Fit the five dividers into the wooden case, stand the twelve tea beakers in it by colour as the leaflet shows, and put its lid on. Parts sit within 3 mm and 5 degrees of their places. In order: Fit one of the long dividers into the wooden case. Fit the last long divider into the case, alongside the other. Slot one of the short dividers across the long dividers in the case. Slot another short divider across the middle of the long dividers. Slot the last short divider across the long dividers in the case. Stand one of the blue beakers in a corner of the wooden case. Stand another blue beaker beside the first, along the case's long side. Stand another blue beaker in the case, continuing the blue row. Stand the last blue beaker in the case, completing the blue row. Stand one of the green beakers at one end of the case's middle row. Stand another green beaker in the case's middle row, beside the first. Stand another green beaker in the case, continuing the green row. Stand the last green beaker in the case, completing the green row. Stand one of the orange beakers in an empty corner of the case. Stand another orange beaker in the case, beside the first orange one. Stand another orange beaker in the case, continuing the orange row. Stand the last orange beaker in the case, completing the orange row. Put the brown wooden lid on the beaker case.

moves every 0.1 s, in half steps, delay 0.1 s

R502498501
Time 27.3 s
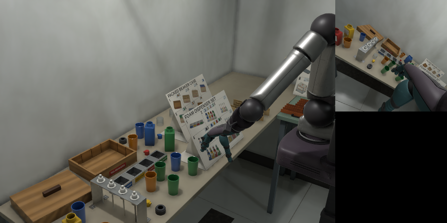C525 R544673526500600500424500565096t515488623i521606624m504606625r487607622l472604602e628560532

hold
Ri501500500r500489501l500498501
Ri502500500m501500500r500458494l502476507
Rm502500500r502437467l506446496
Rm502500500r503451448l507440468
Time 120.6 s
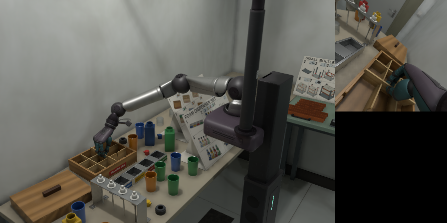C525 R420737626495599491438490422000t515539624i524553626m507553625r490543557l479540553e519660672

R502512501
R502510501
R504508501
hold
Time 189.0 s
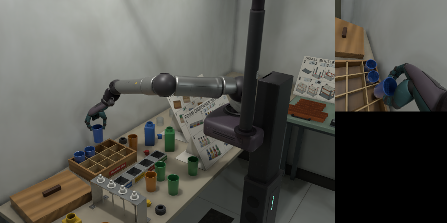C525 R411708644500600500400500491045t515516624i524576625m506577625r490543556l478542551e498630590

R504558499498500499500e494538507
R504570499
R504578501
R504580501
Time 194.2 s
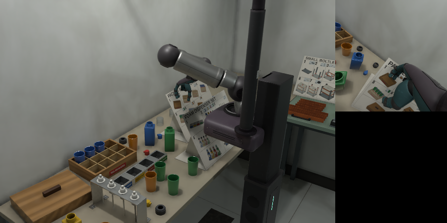C525 R524691702499600500421499561056t515511624i523582626m506583625r490540566l479539560e502607619

R599500604501530498500e522518617
R594500605500528500500e527520614
R591502608500528500500e533524610
R586504611500528500500e538526607
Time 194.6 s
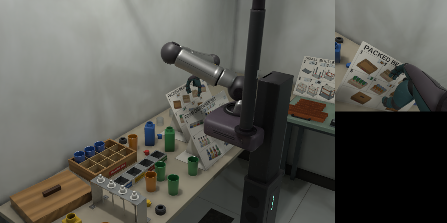C525 R540691720500600499432500573056t515511624i523582626m506583625r490540566l479539560e505610639

R583506614502528501500e543528602
R581508615502526501500e546532599
R578510617502526501500e550534594
R574512617502524499500e553536588
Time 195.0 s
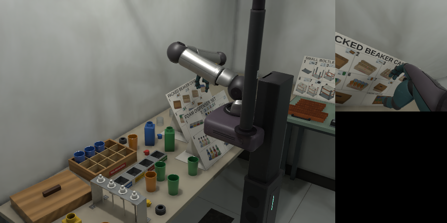C525 R553693739500600499444500583056t515511624i523582626m506583625r490540566l479539560e512615657

R572514619502524499500e558540586
R567518620502522501500e563542583
R565520621502522501500e568546580
R563526620502520501500e572550575
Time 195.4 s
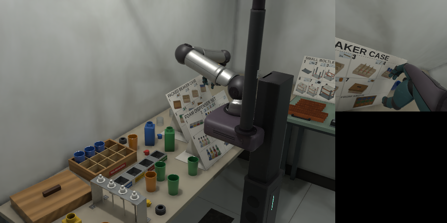C525 R565695760500600499456501590056t515511624i523582626m506583625r490540566l479539560e522621672

R561530620502518499500
R559536619502518499500
R556544616502516499500
R553556611502514501500
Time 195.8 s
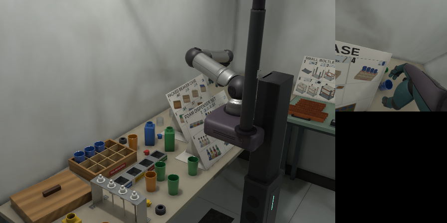C525 R576701780500600499466501594056t515511624i523582626m506583625r490540566l479539560e535629685

R548570601502512501500
R537576582
R523574557502506501500
R511562532
